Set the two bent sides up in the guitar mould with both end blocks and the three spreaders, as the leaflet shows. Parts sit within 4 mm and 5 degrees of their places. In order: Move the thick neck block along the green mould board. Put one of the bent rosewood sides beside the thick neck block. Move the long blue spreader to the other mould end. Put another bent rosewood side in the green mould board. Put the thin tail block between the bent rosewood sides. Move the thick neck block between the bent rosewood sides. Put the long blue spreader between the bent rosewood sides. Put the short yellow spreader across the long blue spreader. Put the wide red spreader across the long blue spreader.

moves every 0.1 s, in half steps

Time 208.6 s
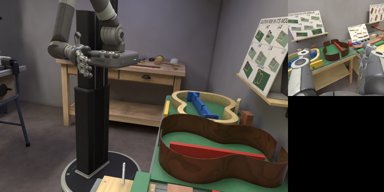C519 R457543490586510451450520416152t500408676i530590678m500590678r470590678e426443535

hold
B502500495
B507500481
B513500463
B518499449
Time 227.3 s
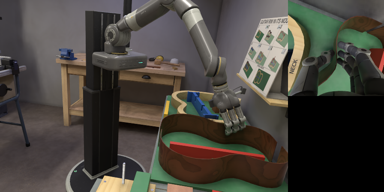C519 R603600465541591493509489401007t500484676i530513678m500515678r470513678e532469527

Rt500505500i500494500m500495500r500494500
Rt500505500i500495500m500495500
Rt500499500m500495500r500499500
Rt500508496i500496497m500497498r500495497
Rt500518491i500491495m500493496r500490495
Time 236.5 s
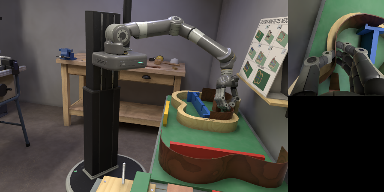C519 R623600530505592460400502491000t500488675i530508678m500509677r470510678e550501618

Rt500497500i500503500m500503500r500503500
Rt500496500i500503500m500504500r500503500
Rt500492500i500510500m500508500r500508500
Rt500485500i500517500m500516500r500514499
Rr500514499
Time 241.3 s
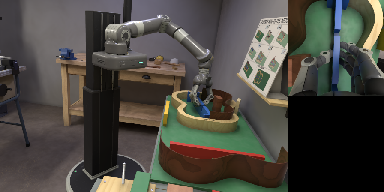C519 R592606553494591459400493499012t500481676i530518678m500517678r470516678e532499642

Rt500524488i500486495m500485494r500487495
Rt500524488
Rr500487495
Rt500525488
hold
R500496500
R500486500
R500472500
R499456498
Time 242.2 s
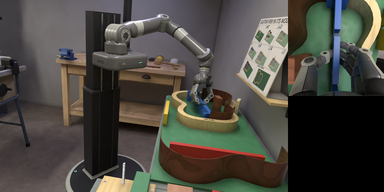C519 R592603553494591459400493499012t500482675i530517678m500517678r470516678e531497642

R497442500
R498434501
R500434500
R500444500
R500460500
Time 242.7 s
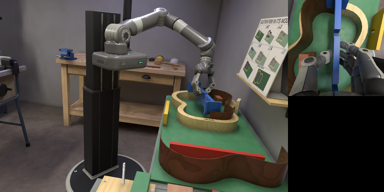C519 R592587553495591459400494499012t500482675i530517678m500517678r470516678e527487642

R499478498
hold
R500498500
hold
R500494500
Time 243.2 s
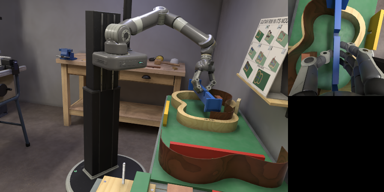C519 R592585553494591459400493499012t500482675i530517678m500517678r470516678e527486642

R499474496501498502500
R499456486500496503500
R495462451498486501500
R489482416500476500500
R486494395501472502500
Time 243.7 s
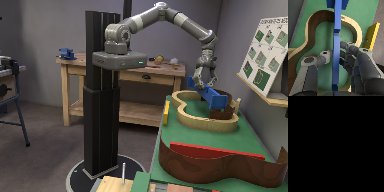C519 R591578543497591458401492489012t500482675i530517678m500517678r470516678e528479636

R486496392500470500500
R485496394499468498500
R485496394499468498500
R485498394500468500500
R485498394500470500500
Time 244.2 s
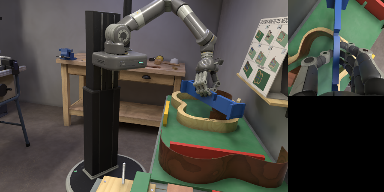C519 R588578513509591460409491460012t500482675i530517678m500517678r470516678e536464612

R485496394499470498500e506450378
R485496394499468498500e503464385
R486496395499470498500e506480398
R487496400500472497500e504488399
R489496403500472497500
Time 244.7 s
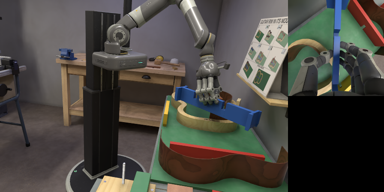C519 R585578485520591464423491436012t500482675i530517678m500517678r470516678e538456582

R487498402500472500500
R490518420500476500500
R495550454500486497500
R500574483500494497500
R500584497499498498500
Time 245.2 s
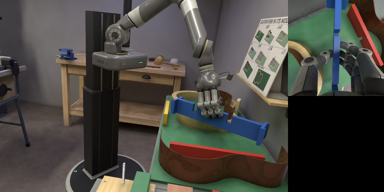C519 R583585467526591468435492424012t500482675i530517678m500517678r470516678e538458557

R501582502
R501572502
R500554503e508526467
R500534503e504518479
R501516502
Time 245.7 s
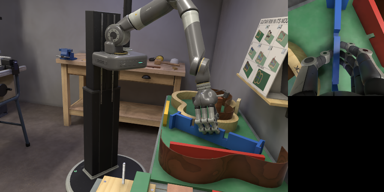C519 R583605467526591468436491424012t500482675i530517678m500517678r470516678e540466547

hold
R498500501
R500498503
hold
hold
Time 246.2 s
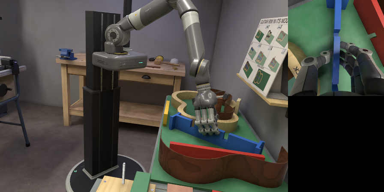C519 R583606467526591468435492424012t500482675i530517678m500517678r470516678e540466546

R500502500t500517492i500490496m500489496r500491496
Rt500505498i500497499m500497499r500497499
Rt500499500i500501500m500501500r500501500
Rt500498500i500502500m500502500r500502500
Rt500497500i500503500m500503500r500503500
Rt500496500i500504500m500505500r500505500
Rt500488500i500510500m500511500r500511500
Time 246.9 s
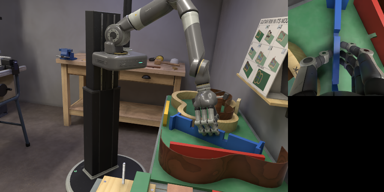C519 R583606467526591468435492424019t500478676i530521678m500520679r470520678e540466546

Rt500490500
Rt500493500
hold
R500494500t500501500i500499500m500499499r500499500
R500478500
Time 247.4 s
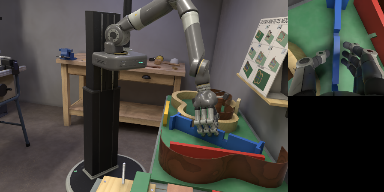C519 R583606467526591468435492424037t500469676i530529678m500530679r470529678e540466546

R498458501
R498436501m500499500
R500418497500498500500
R500412490501496502500
R498418474501490502500
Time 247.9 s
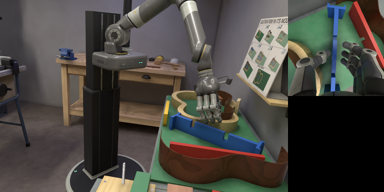C519 R583588467527591468437492423034t500470676i530528678m500528678r470528678e537458555

R500444447500478503500
R499474423500468503500
R498494414500464503500
R499498416501462502500
R501498419500462500500
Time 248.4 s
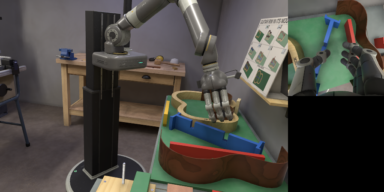C519 R583580450532592475458490410034t500470676i530528678m500528678r470528678e531459539

R500498417500464500500
R500500417500464500500e485550421
R501502414498464501500
R500508410498468501500
R500514407500476500500
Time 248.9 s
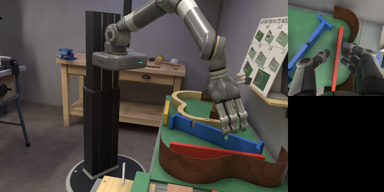C519 R584580427536592487492489401034t500470676i530528678m500528678r470527678e527474517

R499524413499486498500
R501528424499494498500
R502524446
R502516466
R501506484
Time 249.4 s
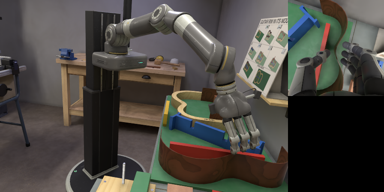C519 R584587407537593491502490401034t500470676i530528678m500528678r470527678e522496501

hold
hold
hold
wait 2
R501500502
hold
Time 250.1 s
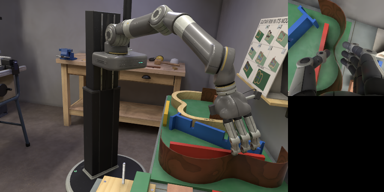C519 R584587407537592490501489401034t500470676i530528678m500528678r470527678e522496501

hold
R500502500i500498500m500499500r500499500
R500514500t500505500i500494500m500495500r500495500
R500528500
R502540499i500494500m500495500r500495500
R502544499t500505500m500496500r500496500
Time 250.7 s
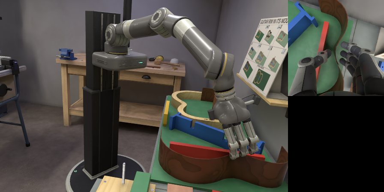C519 R584591407537592491501490401027t500474676i530523678m500524678r470524678e522499500

R500540500t500505499i500497499m500497499r500497499
R500530500t500503500i500499500m500498500r500498500
R499516498t500505498i500497499m500497499r500497499
Rt500509497i500494499m500495499r500495499
R500498500t500499500i500501500m500500501r500500501
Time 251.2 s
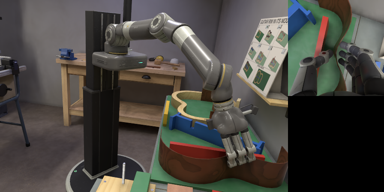C519 R584599406537592491501489401015t500480674i530518678m500519677r470519677e522503499

Rt500497502m500501501r500501501
Rt500495502
Rt500501501i500496500m500496500r500496500
Rt500504500m500495500r500495500
Rm500495500r500495500
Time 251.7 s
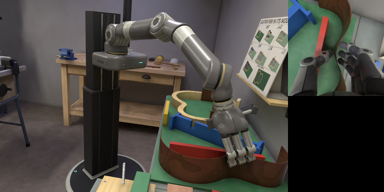C519 R585599406537592491501489401015t500479676i530519678m500518678r470518678e522503499

Rt500504500i500501500m500495500r500495500
Rt500504500i500501500m500495500r500495500
Rt500504500m500495500r500495500
Rt500499500m500495500r500494500
Rt500504498i500498499m500498499r500497498
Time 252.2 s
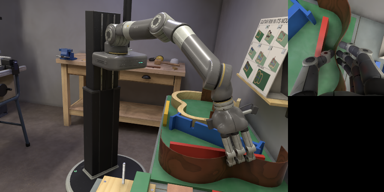C519 R584599406537592490501489401003t500484676i530517678m500511678r470512679e522503499

Rt500514494i500492497m500494497r500492496
Rt500524489i500487496m500490495r500488494
Rt500525487i500486495m500489495r500486494
Rt500522489i500487495m500491496
Rt500516492i500490496m500494497r500489495
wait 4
R498498501
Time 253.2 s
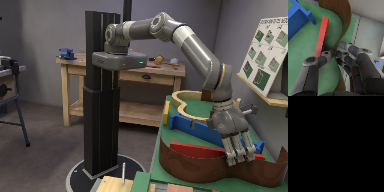C519 R585599406537592490501489401000t500486675i530516677m500507676r470511678e522503499

hold
hold
hold
R500486500
R498470501
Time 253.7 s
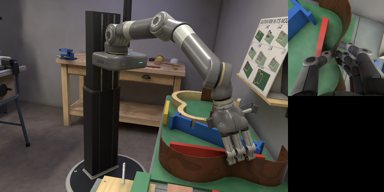C519 R584598406537592491501489401000t500486675i530516677m500507676r470511678e522502499

R498454501
R500444500t500517492i500489496m500493497r500488495
R500434500t500520490i500488495m500492496r500487494
R498436501t500522489i500486495m500490496r500485494
R500446500t500523488r500484493
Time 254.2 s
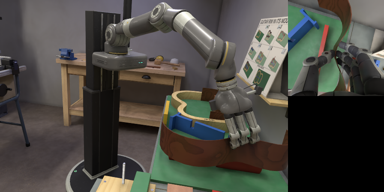C519 R584581406538592490501489401000t500486675i530516677m500507676r470511678e522493501

R500460500
R501480502r500485493
R501492502
hold
hold
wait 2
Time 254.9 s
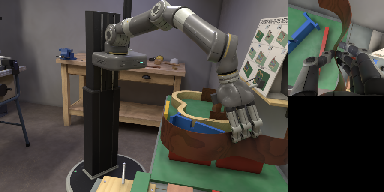C519 R584578407537592490501489401000t500486675i530516678m500506677r470511678e521491502

R498474507500502500500
R496454515500506500500e509456528
R492462536500512500500e517434550
R489486556500520500500e523424563
R488496567500524500500
